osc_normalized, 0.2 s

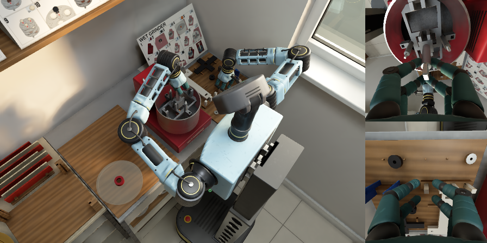R 336 -416 93, 0 0 -100, 9 100 0, 22, tips 19 -19 132, 19 19 131, -19 19 131, -19 -19 131. L 405 -132 299, -8 -25 -96, 96 -28 -1, 12, tips 19 14 129, 19 -14 130, -19 -5 127, -19 5 127. Base. Camera -90 482 1311, 32 -41 -85, -78 -63 1

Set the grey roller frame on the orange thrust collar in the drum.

[0.000, 0.000, 0.000, 0.000, 0.000, 0.000, 0.60, 0.000, 0.000, 0.000, 0.000, 0.000, 0.000, 0.000, 0.000, 0.000, 0.000, 0.000, 0.000, 0.001, 0.002, -0.030, 0.000, 0.000, 0.000, 1.00, 0.000, 0.000, 0.000, 0.000, 0.000, 0.000, 0.000, 0.000, 0.000, 0.000, 0.000, 0.000, 0.000, 0.000, 0.000]
